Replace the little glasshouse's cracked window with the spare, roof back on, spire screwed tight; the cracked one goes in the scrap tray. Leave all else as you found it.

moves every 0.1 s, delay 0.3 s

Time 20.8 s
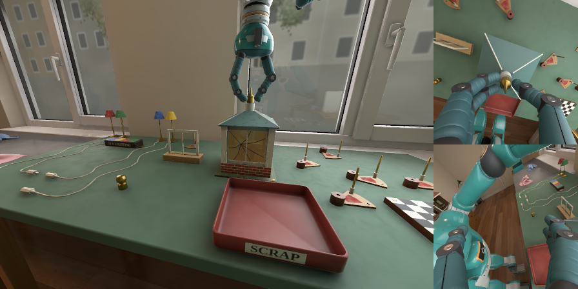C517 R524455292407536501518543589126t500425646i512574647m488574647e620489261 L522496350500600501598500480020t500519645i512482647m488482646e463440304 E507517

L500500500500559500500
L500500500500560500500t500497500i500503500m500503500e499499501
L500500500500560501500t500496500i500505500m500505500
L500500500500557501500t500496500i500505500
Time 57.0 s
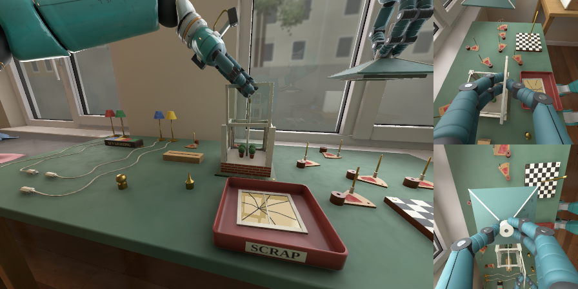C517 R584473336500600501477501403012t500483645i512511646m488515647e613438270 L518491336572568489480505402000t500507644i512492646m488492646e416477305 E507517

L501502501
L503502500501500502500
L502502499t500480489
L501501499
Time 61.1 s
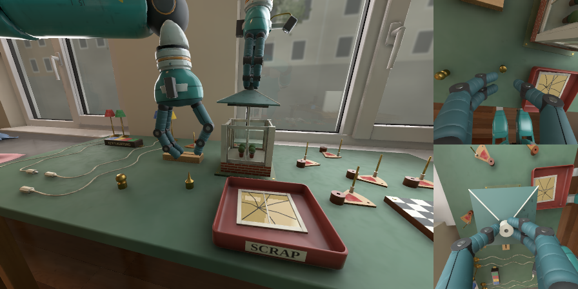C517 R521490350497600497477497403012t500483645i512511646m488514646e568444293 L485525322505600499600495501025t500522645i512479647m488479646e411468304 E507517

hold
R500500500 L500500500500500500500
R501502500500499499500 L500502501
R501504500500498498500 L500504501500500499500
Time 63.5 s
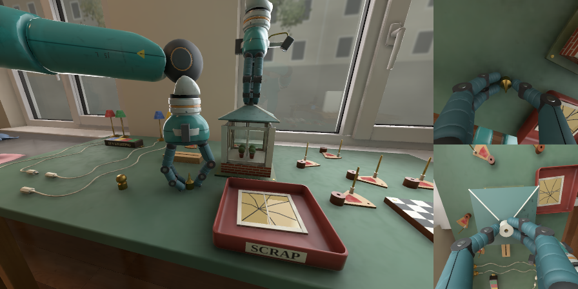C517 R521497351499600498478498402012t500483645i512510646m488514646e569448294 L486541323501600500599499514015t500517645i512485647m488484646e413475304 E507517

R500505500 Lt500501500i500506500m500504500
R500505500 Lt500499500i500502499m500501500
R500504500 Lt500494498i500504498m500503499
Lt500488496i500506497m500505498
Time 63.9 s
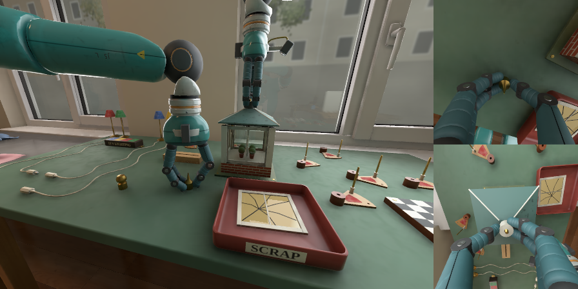C517 R521499351499600498478498402012t500483645i512510646m488514646e569449294 L486541323501600501599499514010t500515646i512489647m488487647e413475304 E507517

Lt500486494i500509496m500509496
hold
Rt500515494i500492497m500483492 L500499500t500488495i500511496m500510496
Rt500506498i500497499m500493498 L500489500500499500500
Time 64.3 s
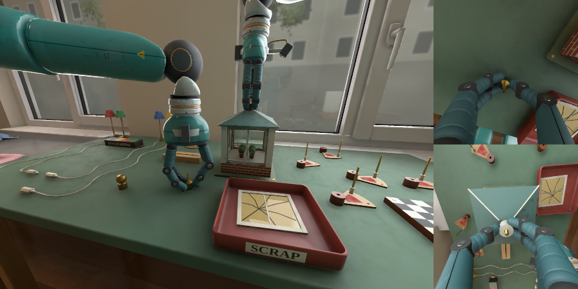C517 R521500351499600498478498402012t500483645i512510646m488514646e569450294 L486541323501600501599499514007t500512645i512490647m488488647e413475304 E507517

Rt500499500i500501500m500501500 L500477500500496500500
Rt500498500i500502500m500502500 L501463501500481500500i500510496
R500500501t500497500i500503500m500503500 L501453500499465500500
R500490500t500496500i500504500m500503500 L500447500500455500500
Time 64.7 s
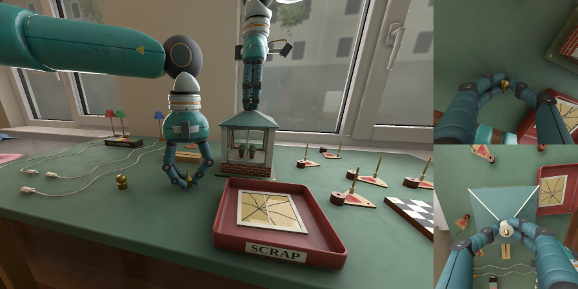C517 R521500351499600498478498402014t500482645i512511646m488515647e569450294 L486536323501600501599499516006t500512645i512490647m488488646e413473304 E507517

R501478500t500493500i500512500m500507500 L500446500500451500500e501470501
R510467497505500499500t500496500i500513500 L502446501500449500500
R521463493511500498500i500508500e533475489 L503449502499449500500
R534472490516500497500e550478482 L507458504499453500500e503484500
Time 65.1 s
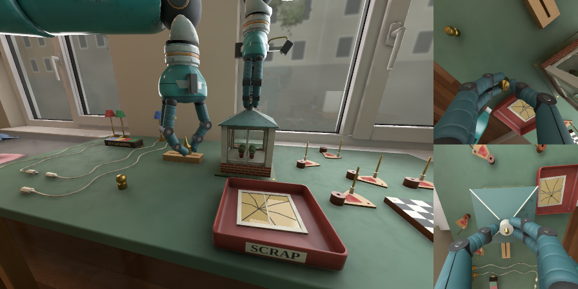C517 R521496351499600498478498402024t500477645i512516646m488520647e569447294 L486514323501600501571499570006t500512645i512490647m488488646e413462304 E507517

R541484488520500496500e560486476 L510466507500456501500e515480503
R546493487522500496500e563494470 L515474510499457501500
R550490485525500496500 L521474516500453500500
R554491483526500496500 L527481520500450500500
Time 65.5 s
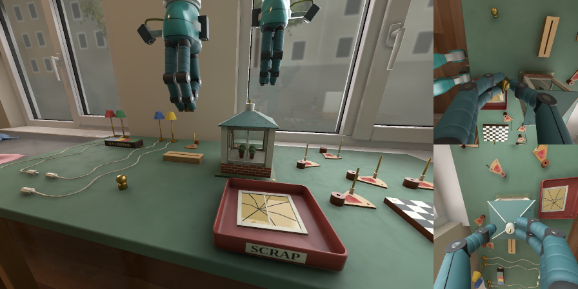C517 R535484347503598520479521405032t500475645i512524646m488524647e588439287 L488496325500600500508500600006t500512645i512490647m488488646e417452305 E507517

R555492484527500495500 L533489525500449501500
R554492485526500495500 L538494529500449501500
R551493485524500496500 L541498531501449500500
R543494487521500496500 L541501531501450500500
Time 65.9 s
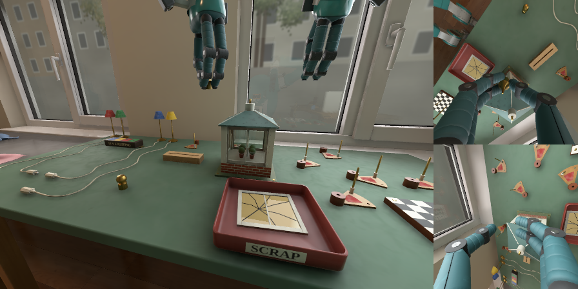C517 R557480342509582557481557420032t500475645i512524646m488524647e615439268 L499487333500600500440500580006t500512645i512490647m488488646e432445307 E507517

R530495491515500497500 L537505529501453500500
R519497495510500498500 L530509524501459500500
R508498498 L519512516501471500500
L510511509501482500500
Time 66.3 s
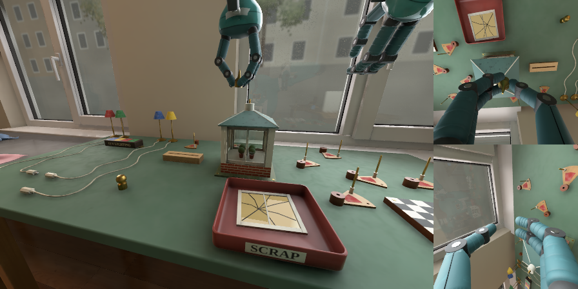C517 R576476337512560579484580442032t500475645i512524646m488524647e629442247 L517487346500600499402500518006t500512645i512490647m488488646e456444307 E507517

hold
hold
hold
L499501500501498500500
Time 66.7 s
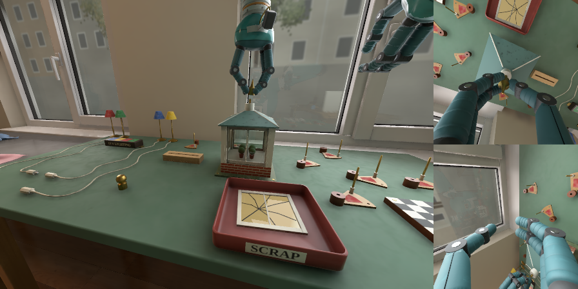C517 R578476337512557581485582445032t500475645i512524646m488524647e631442244 L522491350500600499401500488006t500512645i512490647m488488646e465446305 E507517

L498503499501493499500
L498504498501489499500
L498504499501487499500
L499504500500489500500
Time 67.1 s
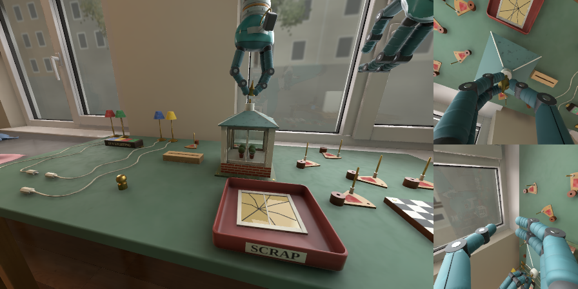C517 R578476337513557581485582445032t500475645i512524646m488524647e631442244 L522492350500600501401500483006t500512645i512490647m488488646e463446305 E507517

L500505500
L501505499500499500500
L500505500
L500504500
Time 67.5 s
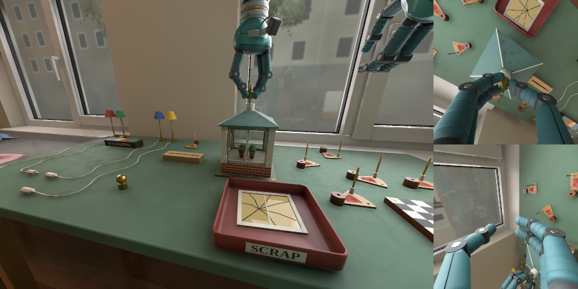C517 R578476337513557581485582445032t500475645i512524646m488524647e631442244 L521494350501600501405501469006t500512645i512490647m488488646e462447306 E507517

L500502500
hold
hold
L500501501500524500500t500487495i500510496m500511496
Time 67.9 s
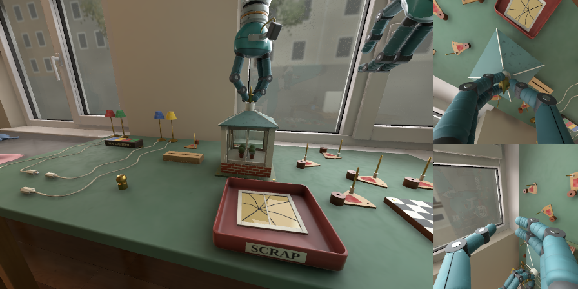C517 R578476337513557581485582445032t500475645i512524646m488524647e631442244 L522495350501600501405501469006t500512645i512491647m488489646e461447306 E507517

L500501501500549501500t500486494m500511495
L500501500500559501500i500511495
L501501500500560501500
L501501500500560500500
L501501499500560500500
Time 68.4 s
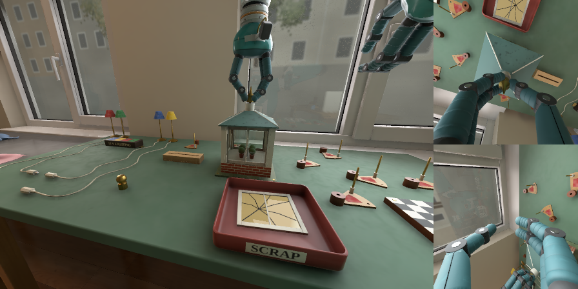C517 R578476337513557581485582445032t500475645i512524646m488524647e631442244 L522495350501600501401500515005t500512645i512491646m488489646e461448306 E507517

L500501499500560501500
L500501499500560501500
L500501498500560501500
L500501498500560500500
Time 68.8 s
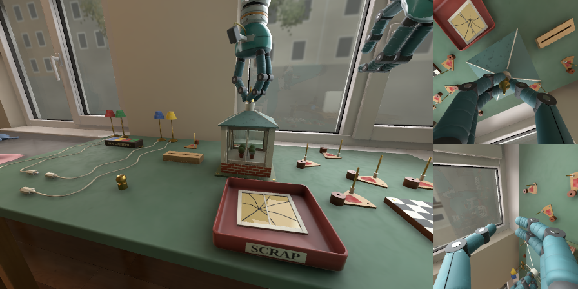C517 R578476337513557581485582445032t500475645i512524646m488524647e631442244 L522495350501600501449500586005t500513645i512491646m488489646e462448306 E507517

L500501498500560500500i500509496m500510496
L499501498500560501500
L499501498500560501500
L499501499500560501500
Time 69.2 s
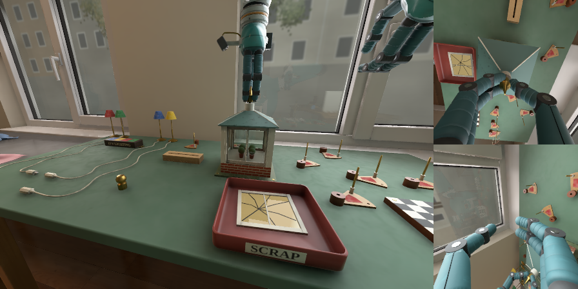C517 R578476337513557581485582444032t500475645i512524646m488524647e631442244 L522495350501600501535499594005t500513645i512492646m488490645e462449306 E507517

L498501499500560501500
R500500500 L498501499500560501500
L498501499500560501500
L498501499500560500500
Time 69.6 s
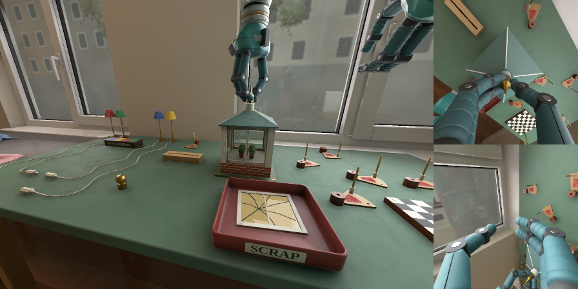C517 R578476337513557581485582445032t500475645i512524646m488524647e631442244 L522495350501600501595499532005t500513645i512492646m488490645e462449306 E507517

L498501500500560500500
L498501500500560501500
L498501500500560501500
L498501501500559501500t500484493i500509497m500509497
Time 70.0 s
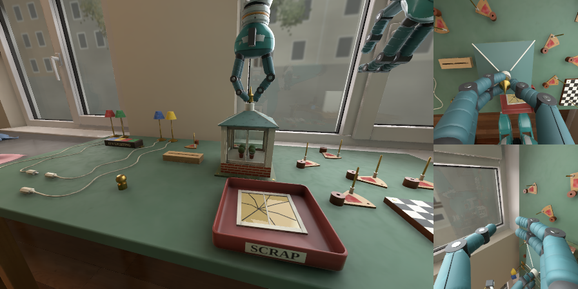C517 R578476337513557581485582445032t500475645i512524646m488524647e631442244 L522495350501600501578500437005t500513645i512491646m488490645e462449306 E507517

L498501501501560501500
L498501501501560501500
L499501502500560500500
L499501502500555500500t500489495i500507497m500507497
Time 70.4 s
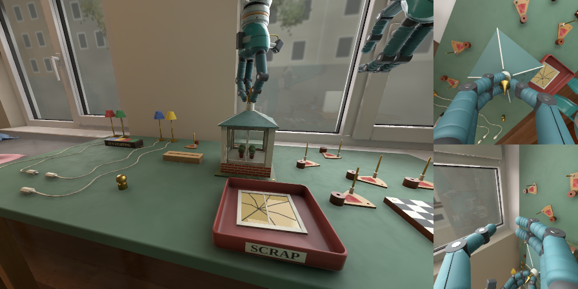C517 R578476337513557581485582445032t500475645i512524646m488524647e631442244 L522495350501600501511501401005t500513645i512491646m488490646e462449306 E507517

L499501502500534500500t500496498i500502499m500502499
L500501502500508501500t500501500i500499500m500499500
L500501501500477500500t500502500i500498500m500498500
L500501501500453500500t500503500i500496500m500496500
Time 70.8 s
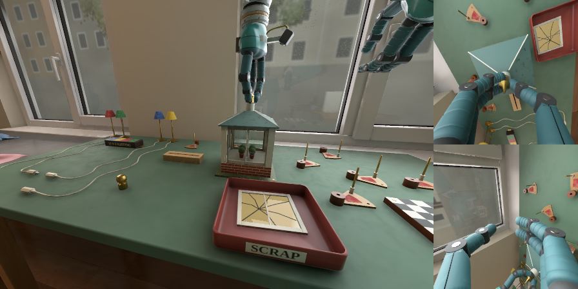C517 R578476337513557581485582445032t500475645i512524646m488524647e631442244 L522495350501600501435501424006t500513645i512491647m488489646e462450306 E507517

L499501501500442500500t500503500i500495500m500495500
L500500501500440500500t500504500i500492500m500495500
L500499500500440499500i500493500
L500499500500441499500t500501500i500496500
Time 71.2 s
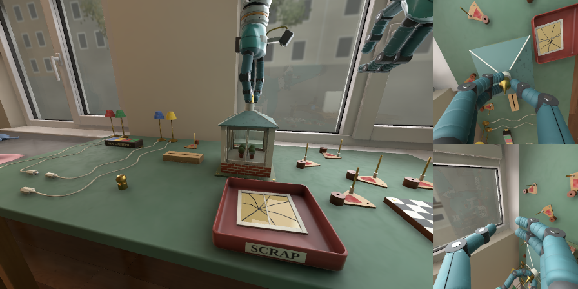C517 R578476337513557581485582445032t500475645i512524646m488524647e631442244 L522496350501600501471501404012t500517646i512488646m488486646e462449306 E507517

L500500500500440500500i500499500
L500500500500440500500
L500500499500440500500
L500499500500440499500
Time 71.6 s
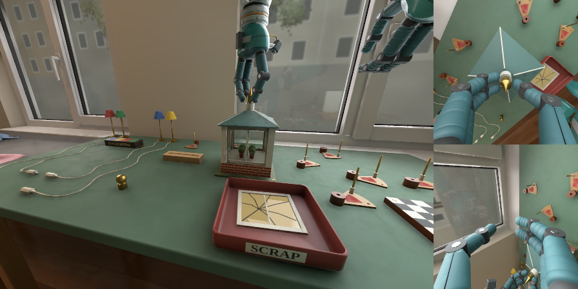C517 R578476337513557581485582445032t500475645i512524646m488524647e631442244 L522495350501600501556500417021t500520646i512481646m488482646e462449306 E507517

L500499500500440499500
L500500500500440499500
L501500500499440499500
L500500500499441500500
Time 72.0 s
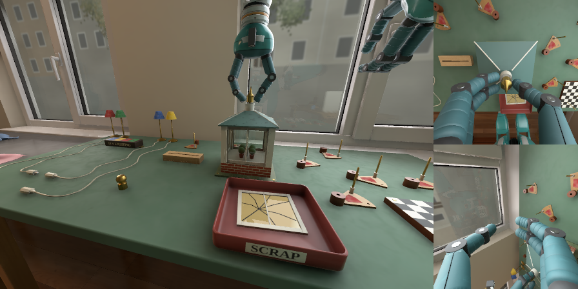C517 R578476337513557581485582445032t500475645i512524646m488524647e631442244 L522495350501600501600499492020t500519646i512482646m488482646e462449306 E507517

L500500500500441500500
L500500500500440500500
L500500500500440499500
L500500500500440499500
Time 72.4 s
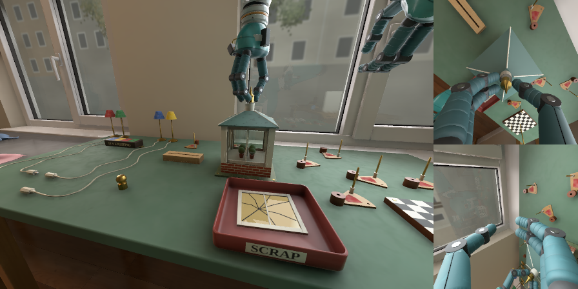C517 R578476337513557581485582445032t500475645i512524646m488524647e631442244 L522495350501600501569499572020t500519646i512482646m488482646e462448306 E507517

L500499500500441500500
L500499500499441500500
L501500500499440499500
L500500500500441499500
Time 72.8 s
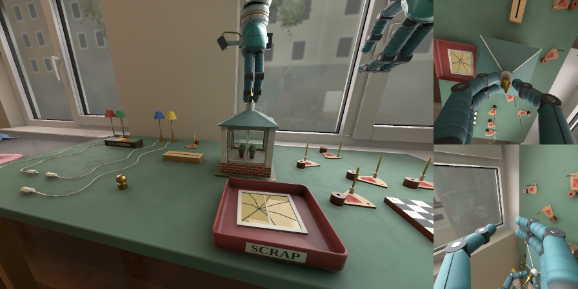C517 R578476337513557581485582445032t500475645i512524646m488524647e631442244 L522495350501600501487499599020t500519646i512482646m488482646e462448306 E507517

L500500500500440500500
L500500500500440500500t500495500i500504500m500503500
L500500500500440499500i500505500m500504500
L500499500500444499500t500494500
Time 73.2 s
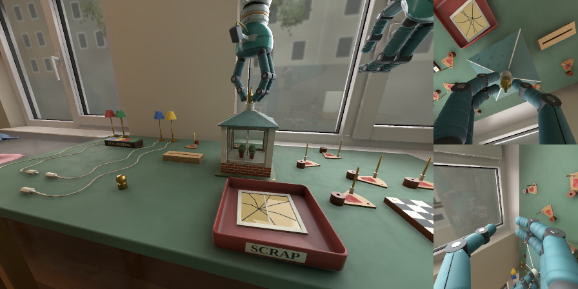C517 R578476337513557581485582445032t500475645i512524646m488524647e631442244 L522495350501600501415500553020t500519646i512482646m488482646e462447306 E507517

L500500500499465500500t500500499i500505500m500504500
L500500499499487500500t500501499i500505500m500504500
Li500501500m500504500
L500500500i500499500m500504500
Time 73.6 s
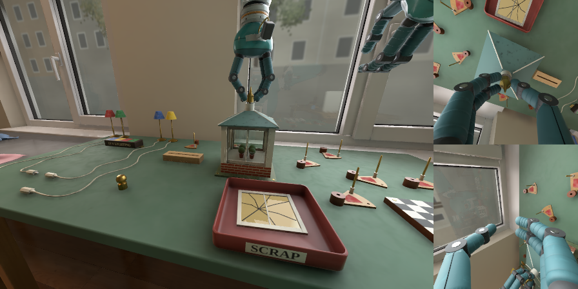C517 R578476337513557581485582445032t500475645i512524646m488524647e631442244 L522495350501600501404501473012t500515646i512486647m488486646e462447306 E507517

L500500500500504500500i500501500m500499500
L500500500500525500500t500494498i500505498m500503498
L500500500501547500500t500491497i500508497m500505497
L500500500501557500500t500493498i500506498m500505498
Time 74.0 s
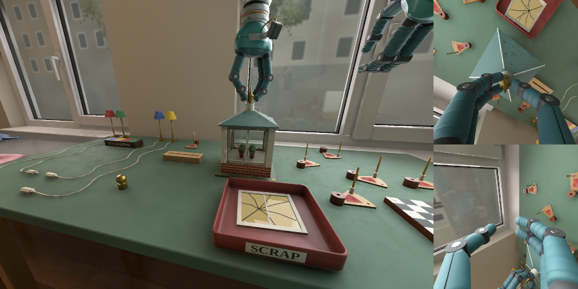C517 R578476337513557581485582445032t500475645i512524646m488524647e631442244 L522495350501600501405501469012t500517645i512488647m488489647e462447306 E507517

L500500500500560501500t500493498i500506498m500505499
L500500500500560501500t500492496i500507497m500506498
L500500500500560501500t500490496i500508497m500507497
L500500500500560500500t500489495i500509496m500508497
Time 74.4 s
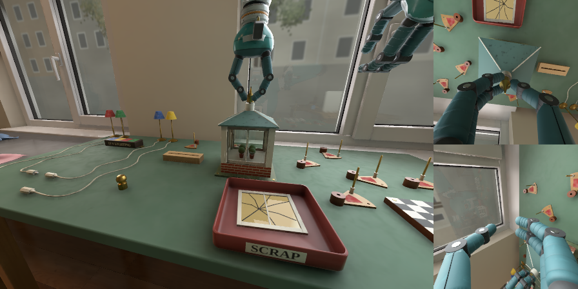C517 R578476337513557581485582445032t500475645i512524646m488524647e631442244 L522495350501600501407501536008t500515645i512490646m488490646e462447306 E507517

L500500499500560500500t500487495i500510496m500509497
L500500499501560500500
L500499499501560501500
L500499500500559501500t500487494
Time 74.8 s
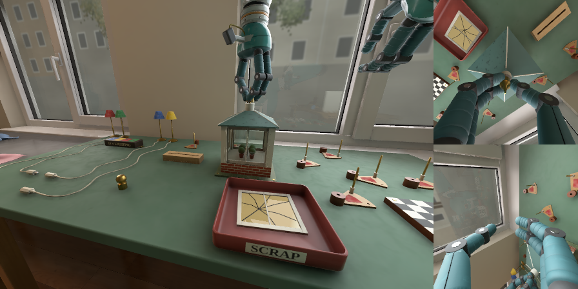C517 R578476337513557581485582445032t500475645i512524646m488524647e631442244 L522495350501600501470500595007t500514645i512491646m488491645e462448306 E507517

L500500500500560501500
L500500499500560500500
L499500499500560500500
L499500500501559500500
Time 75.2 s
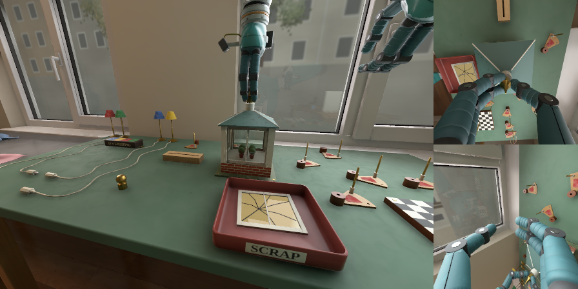C517 R578476337513557581485582445032t500475645i512524646m488524647e631442244 L522495350500600501555499584006t500515645i512491646m488491646e462448306 E507517

L499500500501559500500
L499500500500560501500
L499500500500560501500
L499500500500559500500
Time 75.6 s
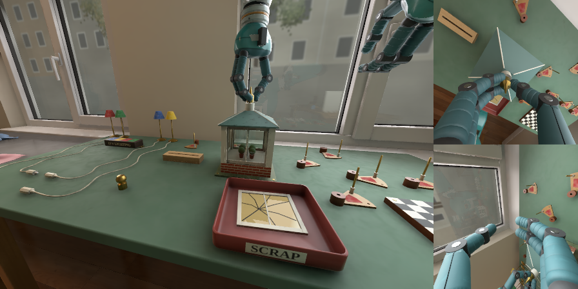C517 R578476337513557581485582445032t500475645i512524646m488524647e631442244 L522495350501600501599499510006t500515645i512491646m488491646e462449306 E507517

L499500500500560500500
L499500500501560500500
L499500500501560501500
L499500500500560501500
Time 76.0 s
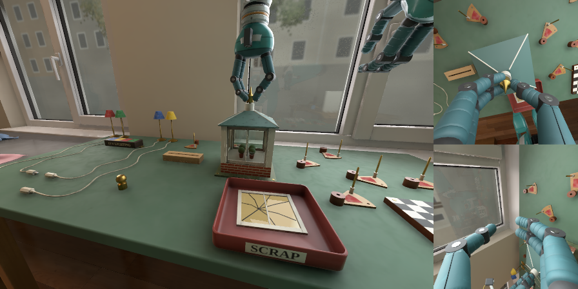C517 R578476337513557581485582445032t500475645i512524646m488524647e631442244 L522495350501600501570500429006t500515645i512491646m488491646e462449306 E507517

L499500500500559501500
L499500500500560500500
L499500500500556500500t500490496i500507497m500506497
L500500500500535500500t500497499i500502499m500502499
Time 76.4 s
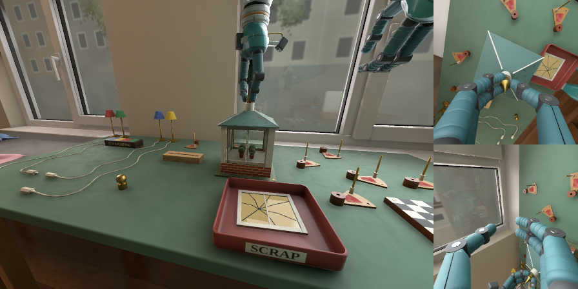C517 R578476337513557581485582445032t500475645i512524646m488524647e631442244 L522495350500600501489501401006t500514644i512491646m488491646e462449306 E507517

L500500500500508500500t500501500i500499500m500499500
L500500501500477500500t500502500i500498500m500498500
L500500501500453500500t500503500i500497500m500497500
L500500500500443500500t500503500i500497500m500497500
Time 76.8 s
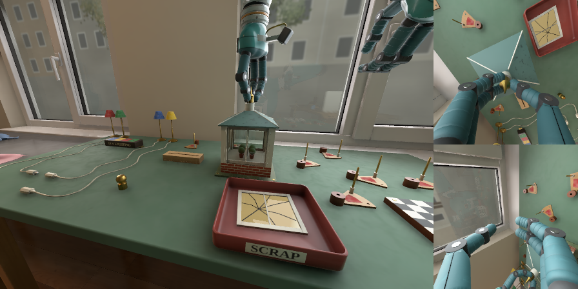C517 R578476337513557581485582445032t500475645i512524646m488524647e631442244 L522495350501600501432501426007t500515645i512490646m488490646e462449306 E507517

L500499500500441499500
L500499500500440499500i500498500m500498500
L500500500499439499500t500499500i500496500m500496500
L500500499499440499500t500499500
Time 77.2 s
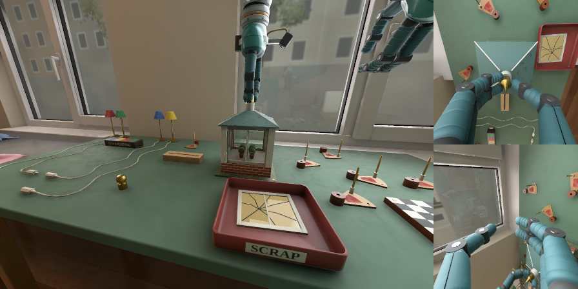C517 R578476337513557581485582445032t500475645i512524646m488524647e631442244 L522495350500600501493501400014t500518645i512487646m488487646e462449306 E507517

L500500499500441500500t500500501i500497500
L500500500500441500500
L501500500500441500500
L500500500500440499500
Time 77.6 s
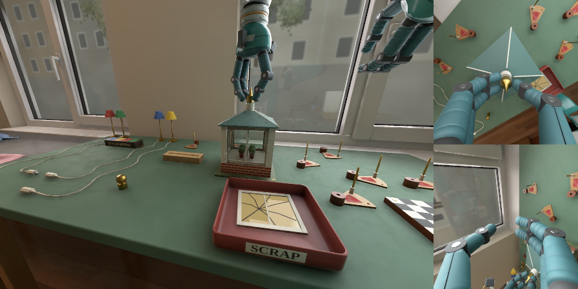C517 R578476337513557581485582445032t500475645i512524646m488524647e631442244 L522495350501600501574500432017t500518645i512484646m488483646e462449306 E507517

L500500500500440499500m500499501
L500500500500440499500
L501500500499440500500
L500500500499440500500
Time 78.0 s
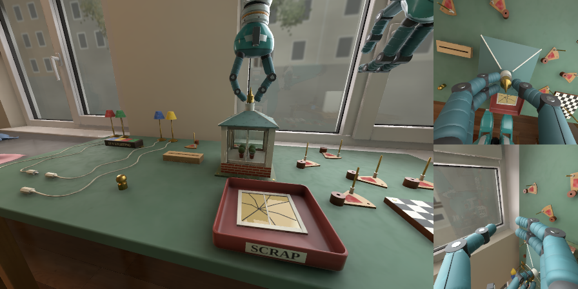C517 R578476337513557581485582445032t500475645i512524646m488524647e631442244 L522495350501600501599499514019t500519646i512483646m488483646e461448306 E507517

L500500500500440500500
L500499500500440499500
L500500500500440499500
L500500500500440500500
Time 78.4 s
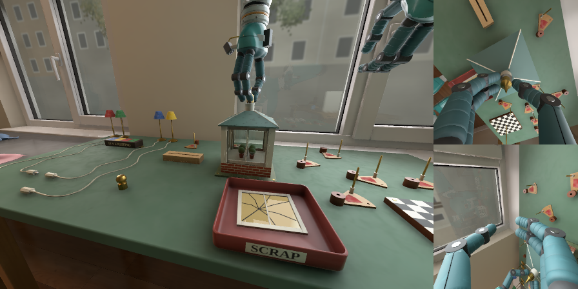C517 R578476337513557581485582445032t500475645i512524646m488524647e631442244 L522495350500600501551499586020t500519646i512483646m488482647e462448306 E507517

L500500500500441500500
L500500500500440499500
L500500500499440499500
L500500500499440499500e502503501
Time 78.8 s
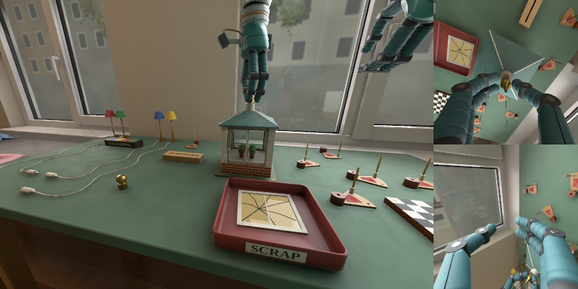C517 R578476337513557581485582445032t500475645i512524646m488524647e631442244 L522495350500600501465499594020t500519646i512483646m488482647e462447306 E507517

L500500500500440500500t500495500i500503501m500505500
L500500500500441500500t500494500i500504501m500506500
L500499500500445499500t500494499i500505500m500506499
L500500500500465499500t500499499i500506499m500506499
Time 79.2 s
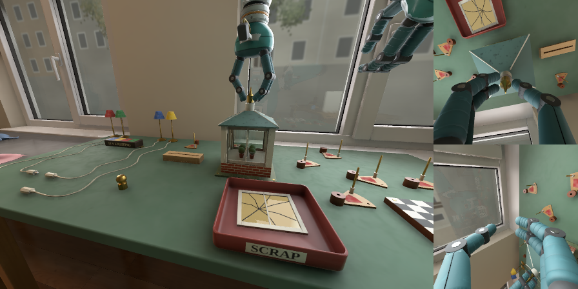C517 R578476337513557581485582445032t500475645i512524646m488524647e631442244 L522495350501600501405501531019t500519646i512483646m488482647e462448306 E507517

Li500506500m500506500
L501500500500498500500i500501500
Lt500496499i500502499m500501499
L500500499500504500500t500489496i500505497m500504497
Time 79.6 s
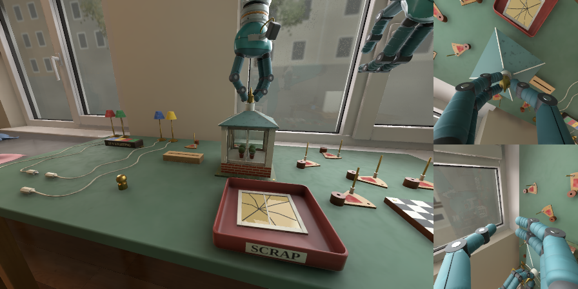C517 R578476337513557581485582445032t500475645i512524646m488524647e631442244 L522495350501600501405501468010t500516646i512488647m488489647e462447306 E507517

L500500499500525501500t500487495i500507497m500506497
L500500500500547501500t500490496i500505498m500505498
L501499500500558500500t500490496i500506497m500507497
L500499500500560500500t500489496i500507497
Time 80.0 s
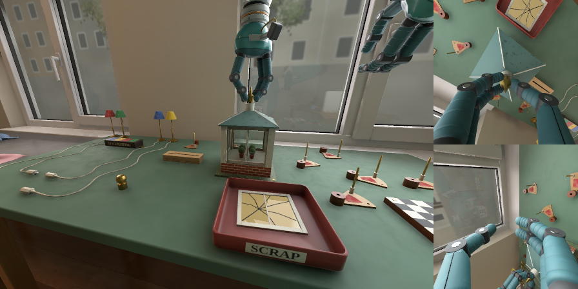C517 R578476337513557581485582445032t500475645i512524646m488524647e631442244 L522495350501600501403501474008t500515645i512489646m488490646e462448306 E507517

L500499499500560501500t500488495i500508497m500508496
L501499499500560501500t500486494i500509497m500509496
L501499499500559501500m500510496
L500499499500560500500
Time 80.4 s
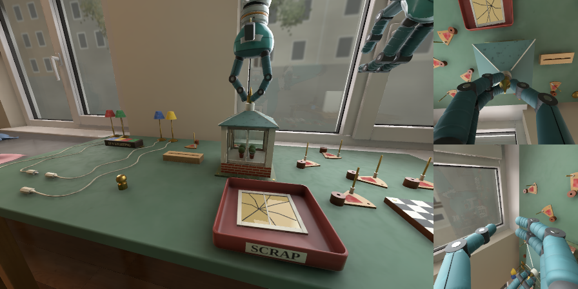C517 R578476337513557581485582445032t500475645i512524646m488524647e631442244 L522495350501600501417500556007t500514645i512490646m488490646e462448306 E507517

L500499499500561500500
L500499499501559501500
L500499499501559501500
L499499499500560500500
